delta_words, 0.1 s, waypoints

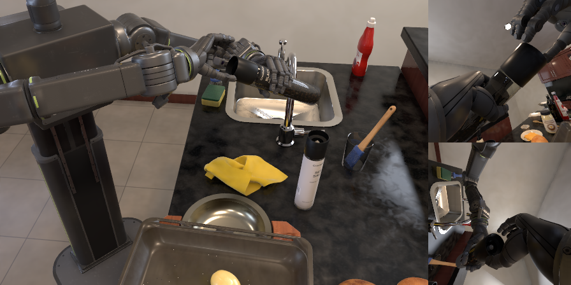R 31 399 717, 85 47 25, -10 -31 94, 53, tips 13 7 104, 17 72 105, 3 74 105, -10 74 102, -23 77 91. L 122 457 712, 11 39 -92, -46 84 30, 9, tips 13 -25 102, 18 -51 103, 3 -43 103, -10 -48 101, -23 -59 92. Camera 795, 0 65 76, 100 0 0

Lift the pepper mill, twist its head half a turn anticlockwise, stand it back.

R right 16 down 9 away 6 tipaway 0 close 8t500502501i500495500m500495500r500495500l500492501 L up 1 away 1 tipaway 0 close 9t501475490i499513495m500505498r500503500l500501500
